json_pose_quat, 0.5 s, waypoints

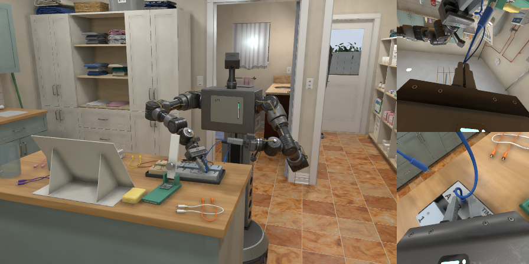R 618 79 60, 30 70 -65, 92 -38 2, 22. L 565 180 207, 38 -91 14, 92 38 0, 2. Base. Camera 1963 681 631, -87 -42 -25, -43 90 0
{"right": {"position": [0.618, 0.079, 0.060], "rotation": [0.227, -0.753, -0.508, -0.352], "gripper": 0.022}, "left": {"position": [0.565, 0.180, 0.207], "rotation": [0.628, 0.363, 0.545, -0.420], "gripper": 0.002}, "base": [0.000, 0.000, 0.000]}

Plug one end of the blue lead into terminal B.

{"right": {"position": [0.613, 0.070, 0.110], "rotation": [0.227, -0.752, -0.510, -0.351]}, "left": {"gripper": 0.004}}
